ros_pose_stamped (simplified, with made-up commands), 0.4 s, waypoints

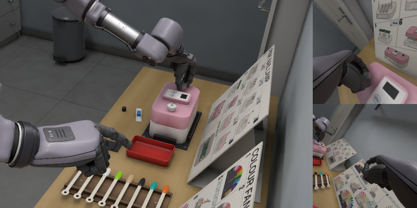R 329 -201 293, 35 33 -88, 64 60 48, 0, tips 32 78 95, 26 110 122, 5 41 64, -11 37 59, -27 36 54. L 329 457 115, 0 -1 -100, -33 -94 1, 18, tips 15 -31 123, 22 -65 125, 5 -64 124, -12 -43 56, -28 -39 51. Base. Camera 537 -690 759, -20 82 -53, 95 30 10
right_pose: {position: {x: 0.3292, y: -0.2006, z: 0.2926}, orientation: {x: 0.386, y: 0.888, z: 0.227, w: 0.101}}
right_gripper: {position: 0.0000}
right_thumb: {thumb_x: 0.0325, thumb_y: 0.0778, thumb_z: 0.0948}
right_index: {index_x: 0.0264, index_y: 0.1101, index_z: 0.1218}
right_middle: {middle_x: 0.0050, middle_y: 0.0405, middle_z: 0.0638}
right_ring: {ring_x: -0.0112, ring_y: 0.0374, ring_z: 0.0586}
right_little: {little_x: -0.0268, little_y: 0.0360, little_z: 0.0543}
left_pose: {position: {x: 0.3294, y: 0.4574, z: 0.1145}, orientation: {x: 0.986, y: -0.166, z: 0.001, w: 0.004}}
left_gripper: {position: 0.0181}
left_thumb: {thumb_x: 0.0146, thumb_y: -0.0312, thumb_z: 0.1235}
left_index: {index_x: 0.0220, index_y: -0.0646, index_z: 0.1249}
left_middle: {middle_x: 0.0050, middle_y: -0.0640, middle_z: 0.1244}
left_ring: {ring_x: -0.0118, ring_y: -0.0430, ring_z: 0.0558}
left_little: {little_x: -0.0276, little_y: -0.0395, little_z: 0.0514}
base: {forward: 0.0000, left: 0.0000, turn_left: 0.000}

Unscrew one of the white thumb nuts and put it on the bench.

right_pose: {position: {x: 0.3292, y: -0.2002, z: 0.2925}, orientation: {x: 0.386, y: 0.888, z: 0.228, w: 0.100}}
right_thumb: {thumb_x: 0.0324, thumb_y: 0.0786, thumb_z: 0.0947}
right_index: {index_x: 0.0267, index_y: 0.1102, index_z: 0.1217}
right_middle: {middle_x: 0.0050, middle_y: 0.0405, middle_z: 0.0637}
right_ring: {ring_x: -0.0111, ring_y: 0.0372, ring_z: 0.0584}
right_little: {little_x: -0.0267, little_y: 0.0360, little_z: 0.0542}
left_pose: {position: {x: 0.3314, y: 0.4584, z: 0.1145}, orientation: {x: 0.966, y: 0.260, z: 0.001, w: -0.001}}
left_gripper: {position: 0.0032}
left_thumb: {thumb_x: 0.0182, thumb_y: -0.0557, thumb_z: 0.1136}
left_index: {index_x: 0.0210, index_y: -0.0520, index_z: 0.1208}
left_middle: {middle_x: 0.0050, middle_y: -0.0527, middle_z: 0.1201}
left_ring: {ring_x: -0.0116, ring_y: -0.0431, ring_z: 0.0558}
left_little: {little_x: -0.0274, little_y: -0.0395, little_z: 0.0513}
base: {forward: -0.0001, left: 0.0002, turn_left: 0.000}
